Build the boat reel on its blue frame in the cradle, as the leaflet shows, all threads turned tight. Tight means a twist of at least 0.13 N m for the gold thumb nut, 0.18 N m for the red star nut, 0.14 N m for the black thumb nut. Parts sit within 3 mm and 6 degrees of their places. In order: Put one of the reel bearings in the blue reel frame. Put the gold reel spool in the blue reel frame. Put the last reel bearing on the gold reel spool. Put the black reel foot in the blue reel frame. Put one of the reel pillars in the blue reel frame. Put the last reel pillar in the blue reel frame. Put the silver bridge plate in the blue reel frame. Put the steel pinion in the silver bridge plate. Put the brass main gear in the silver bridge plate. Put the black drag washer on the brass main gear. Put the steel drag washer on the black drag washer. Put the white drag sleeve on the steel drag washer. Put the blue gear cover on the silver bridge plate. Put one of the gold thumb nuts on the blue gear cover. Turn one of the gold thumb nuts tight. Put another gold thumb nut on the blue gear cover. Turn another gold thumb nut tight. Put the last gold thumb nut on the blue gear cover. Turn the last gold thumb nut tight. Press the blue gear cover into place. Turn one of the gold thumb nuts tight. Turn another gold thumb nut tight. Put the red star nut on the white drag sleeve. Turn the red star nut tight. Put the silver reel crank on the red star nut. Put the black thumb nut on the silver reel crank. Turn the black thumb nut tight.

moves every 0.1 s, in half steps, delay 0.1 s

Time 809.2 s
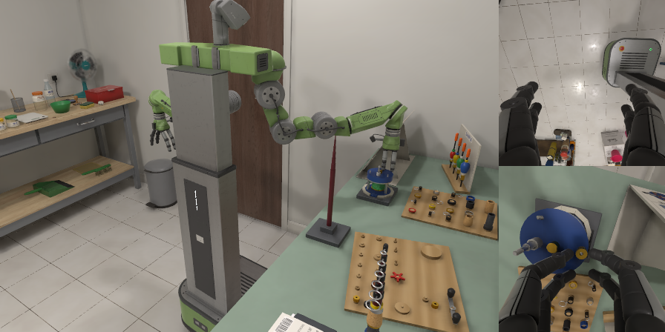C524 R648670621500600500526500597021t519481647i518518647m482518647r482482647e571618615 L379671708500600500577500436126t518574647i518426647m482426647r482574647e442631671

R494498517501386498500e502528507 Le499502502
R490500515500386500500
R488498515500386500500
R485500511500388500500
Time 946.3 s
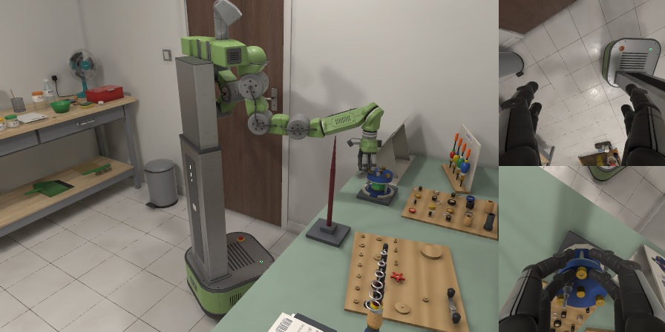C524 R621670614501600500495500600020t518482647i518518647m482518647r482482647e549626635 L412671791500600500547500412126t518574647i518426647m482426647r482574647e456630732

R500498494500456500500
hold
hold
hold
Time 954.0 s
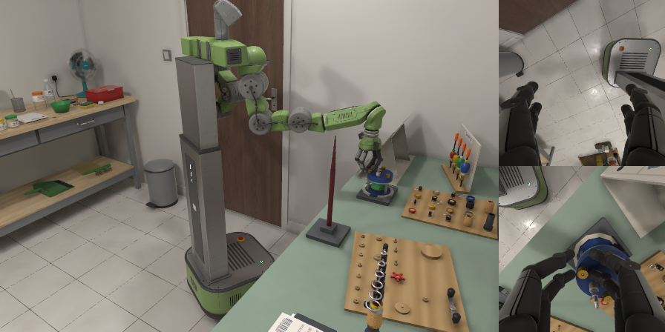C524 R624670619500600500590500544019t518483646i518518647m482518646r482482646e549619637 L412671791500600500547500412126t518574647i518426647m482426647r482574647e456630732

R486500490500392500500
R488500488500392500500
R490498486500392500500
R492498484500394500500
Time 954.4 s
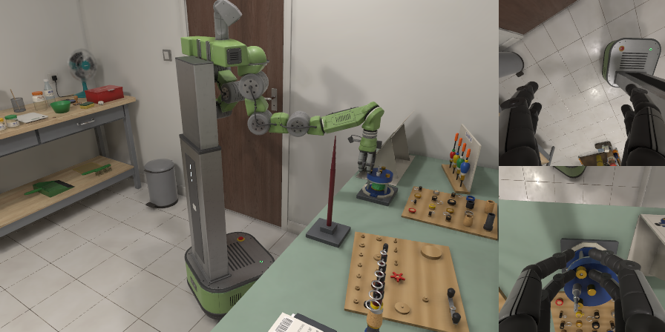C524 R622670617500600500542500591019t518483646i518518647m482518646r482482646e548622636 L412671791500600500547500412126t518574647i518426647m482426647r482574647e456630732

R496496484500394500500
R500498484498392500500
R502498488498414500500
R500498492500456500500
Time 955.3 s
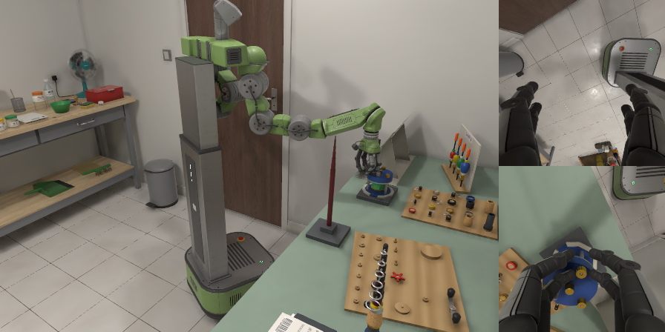C524 R622670613500600500457500590019t518483646i518518647m482518646r482482646e550626634 L412671791500600500547500412126t518574647i518426647m482426647r482574647e456630732

Rt500504500i500495500m500496500r500504500
Ri500495500
Rt500504500i500496500m500496500r500499500
Rt500501500i500497499m500498499r500503499
Rt500503498i500493497m500493497r500508497
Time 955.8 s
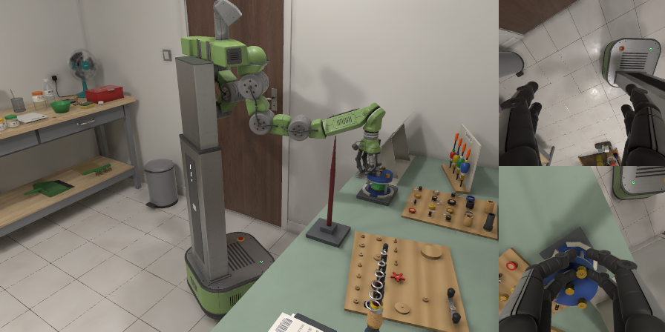C524 R622670613500600500458500591010t518487646i518513647m482515647r482483647e550626634 L412671791500600500547500412126t518574647i518426647m482426647r482574647e456630732

Rt500506497i500489495m500489495r500514495
Rt500506497i500490495m500489495r500514495
Rm500489496
hold
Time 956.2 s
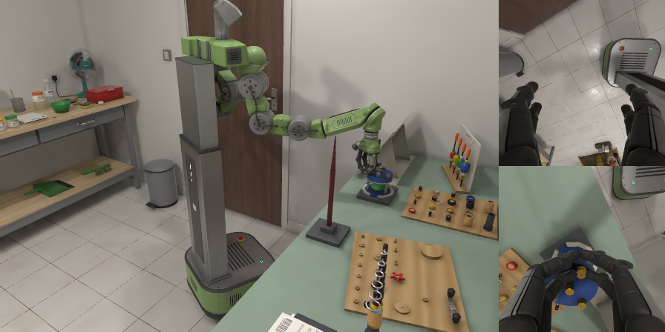C524 R622670613500600500458500591000t518491644i518505643m482514645r482484646e550626634 L412671791500600500547500412126t518574647i518426647m482426647r482574647e456630732

Rt500496502i500505503m500498500r500504499
hold
Ri500505502m500498499
Rt500502499i500498499m500493497r500509497
Rt500506497i500492496m500488495r500513495
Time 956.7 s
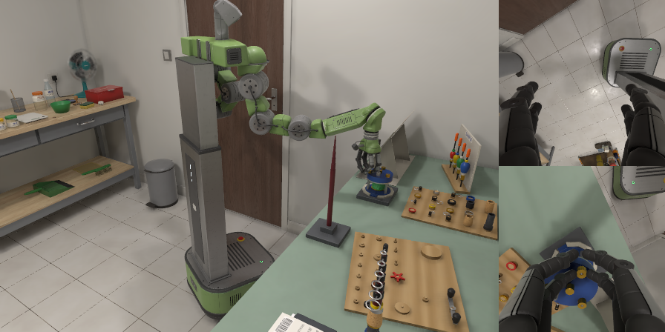C524 R622670613500600500458500591005t518488646i518509645m482514646r482484647e550626634 L412671791500600500547500412126t518574647i518426647m482426647r482574647e456630732

hold
Rm500489496r500513495
Rt500499501i500501501m500494498r500509497
Rt500496502i500505502m500498500r500504499
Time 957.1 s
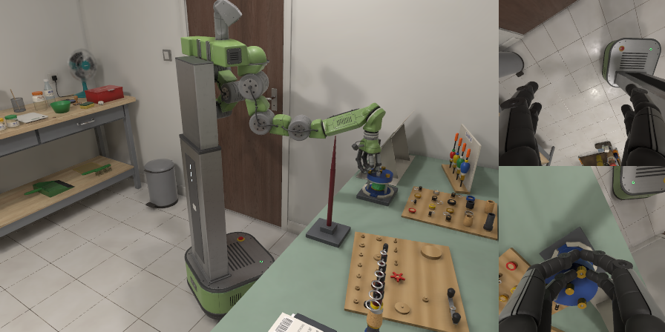C524 R622670613500600500458500591000t518491644i518505643m482513645r482484646e550626634 L412671791500600500547500412126t518574647i518426647m482426647r482574647e456630732

hold
Rt500499500i500502500m500496498r500506497
Rt500504498i500495497m500490496r500512495
Rt500505498i500492497m500489496r500513495
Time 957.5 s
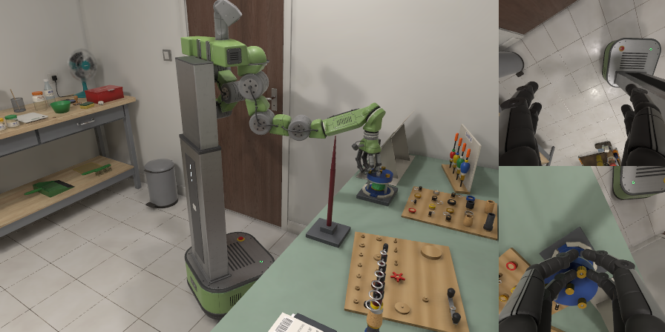C524 R622670613500600500458500591002t518489645i518508644m482514646r482484646e550626634 L412671791500600500547500412126t518574647i518426647m482426647r482574647e456630732

hold
Ri500496499m500489496
Rt500496501i500505502m500498499r500504499
hold
Rt500497501
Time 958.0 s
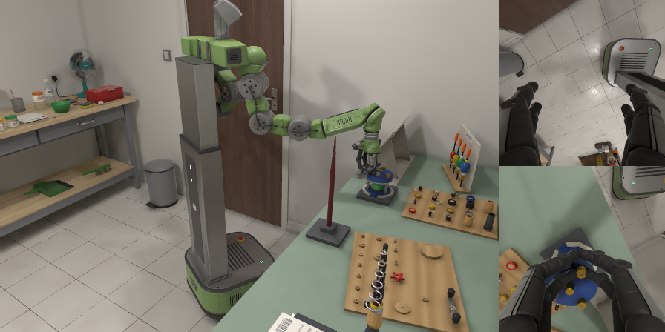C524 R622670613500600500458500591000t518491644i518505643m482513646r482484646e550626634 L412671791500600500547500412126t518574647i518426647m482426647r482574647e456630732

Rt500502499i500498499m500493497r500509496
Rt500506498i500493497m500489496r500513495
Rm500489496r500513495
hold
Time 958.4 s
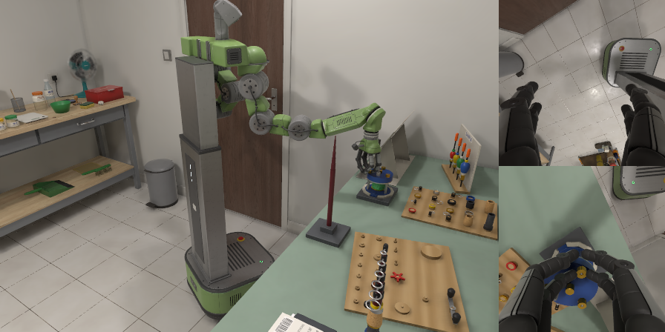C524 R622670613500600500458500591000t518491644i518505643m482514645r482484646e550626634 L412671791500600500547500412126t518574647i518426647m482426647r482574647e456630732

Rt500499500i500501500m500494498r500509497
Rt500496502i500505502m500498500r500504499
hold
Rt500501500i500499500m500493498r500509497
Rt500505498i500493497m500489496r500513495
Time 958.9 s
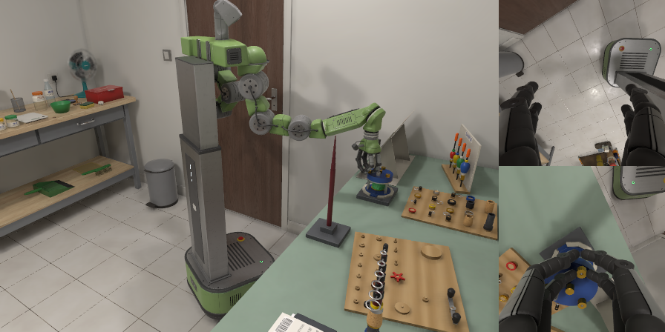C524 R622670613500600500458500591004t518488645i518508645m482514646r482484646e550626634 L412671791500600500547500412126t518574647i518426647m482426647r482574647e456630732

hold
hold
Rt500499500i500501500m500494497r500509497
Rt500496501i500505502m500498499r500504499
hold
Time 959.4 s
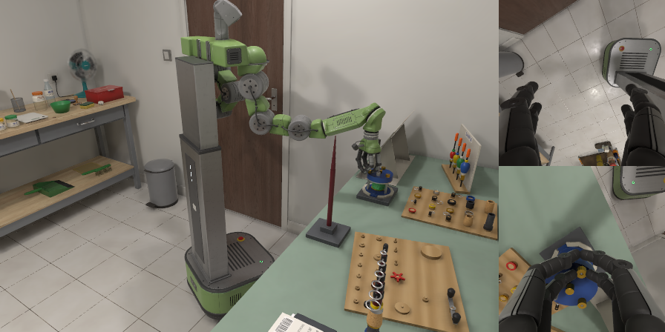C524 R622670613500600500458500591000t518491644i518505643m482513646r482484646e550626634 L412671791500600500547500412126t518574647i518426647m482426647r482574647e456630732

Rt500501500i500499500m500493498r500509497
Rt500505498i500493497m500489496r500513495
hold
Ri500495498
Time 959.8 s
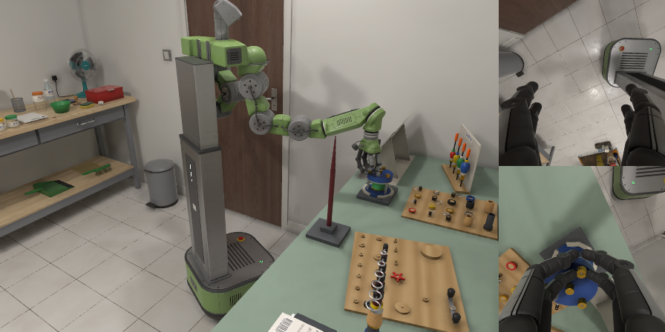C524 R622670613500600500458500591000t518491644i518505643m482513646r482484646e550626634 L412671791500600500547500412126t518574647i518426647m482426647r482574647e456630732

Rt500499500i500501500m500494498r500509497
Rt500496502i500505502m500498500r500504499
hold
Rt500501500i500499500m500493497r500509497
R496498502500506500500t500505498i500494497m500489495r500513495
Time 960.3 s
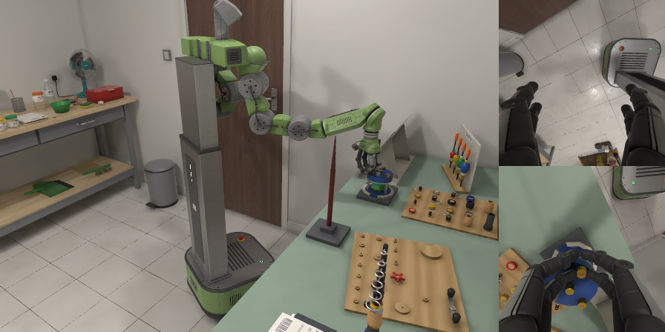C524 R622670613500600500458500591003t518488645i518508644m482514646r482484647e550626634 L412671791500600500547500412126t518574647i518426647m482426647r482574647e456630732

R496498508500542500500i500493497e496500504
R496498514500582500500e496498506
R496498516500604500500t500499500i500501500m500494498r500509497e494488508 Le500500500
R498498516500608500500t500496501i500505502m500499500r500504499
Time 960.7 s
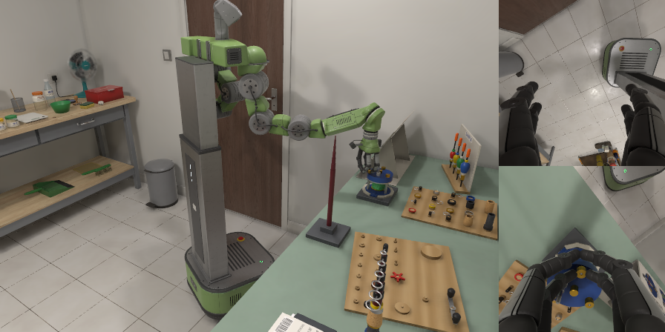C524 R621670614500600500485500599000t518491644i518504643m482513645r482484646e549626635 L412671791500600500547500412126t518574647i518426647m482426647r482574647e456630732

R502498516500608500500
R504500516500608500500t500501500i500499500m500493498r500509497
R508498512500608500500t500505498i500493497m500489496r500513495
R510498510500608500500i500493497
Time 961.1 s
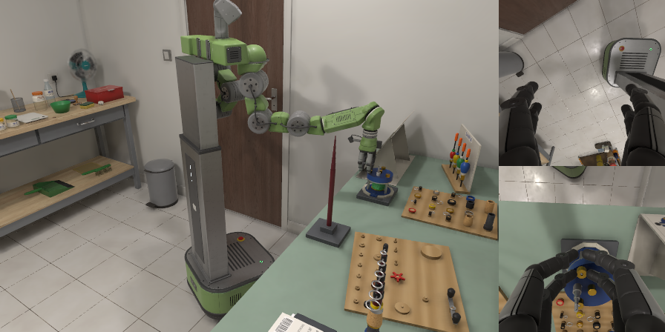C524 R622670617500600500559500581004t518488645i518508644m482514646r482484646e549622636 L412671791500600500547500412126t518574647i518426647m482426647r482574647e456630732

R512498508500608498500
R512498506500608498500t500499500i500501500m500493497r500507497
R514498502500608500500t500496502i500505502m500497499r500503499e512484500
R512498500500600500500m500497499
